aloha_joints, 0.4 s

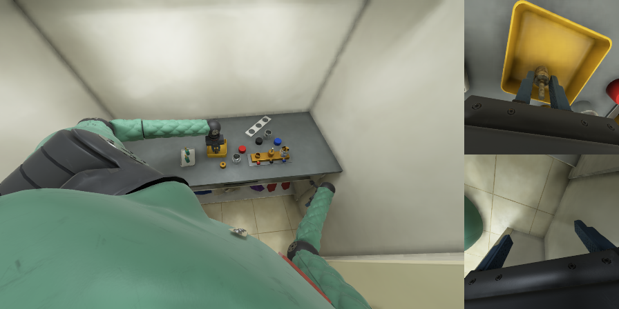R joints 18 -8 15 56 -12 -71 -80, 732 -233 577, 0 0 -100, 95 -30 0, 110. L joints 13 63 -44 106 55 -72 76, 565 473 844, 0 0 -100, 65 -76 0, 27. Torso joints 930. Base. Head 34 55. Camera 121 46 1678, 47 31 -83, 56 -83 0
[0.234, 1.107, -0.772, 1.854, 0.960, -1.263, 1.329, 0.25, 0.306, -0.136, 0.254, 0.981, -0.211, -1.247, -1.404, 1.00, 0.930, 0.000, 0.000, 0.000, 0.591, 0.967]

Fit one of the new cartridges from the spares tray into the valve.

[0.238, 1.117, -0.766, 1.871, 0.969, -1.276, 1.334, 0.41, 0.306, -0.136, 0.254, 0.980, -0.211, -1.247, -1.404, 1.00, 0.931, 0.000, 0.000, 0.000, 0.590, 0.967]
